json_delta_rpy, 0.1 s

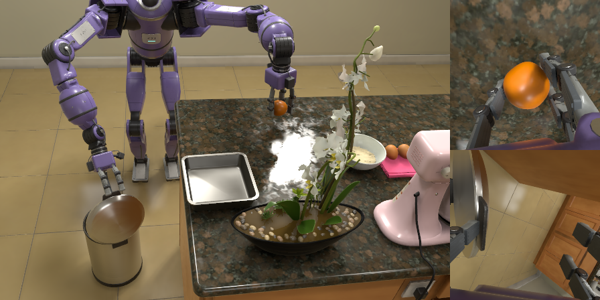R 813 -173 648, 69 27 -67, 63 23 74, 128. L 729 466 981, 7 8 -99, -44 90 5, 57. Camera 2033 -1 1916, -75 16 -65, 15 99 7

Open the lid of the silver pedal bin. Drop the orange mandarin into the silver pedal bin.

{"right": {"position": {"x": 9.0, "y": 3.1, "z": 0.5}, "rotation": {"roll": -0.3, "pitch": 0.4, "yaw": 0.1}}, "left": {"position": {"x": -0.8, "y": -0.8, "z": 9.0}, "grip": 0.42}}
